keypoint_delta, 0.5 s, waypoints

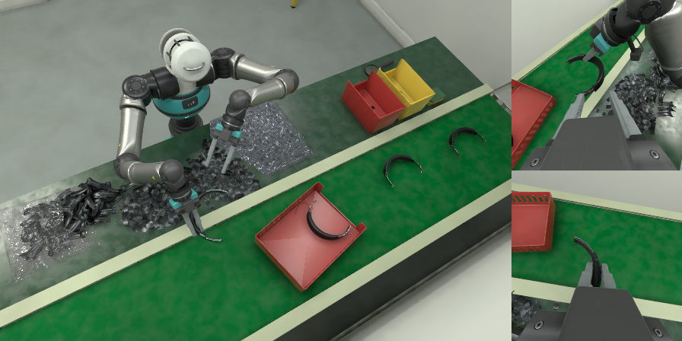R -76 1166 408, 33 80 -50, -83 -1 -56, 16. L -25 1082 601, -29 69 -66, -93 -5 36, 48. Camera 1354, 9 87 48, 100 -10 0

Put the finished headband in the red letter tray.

R542475531528484511563483519 L500500500
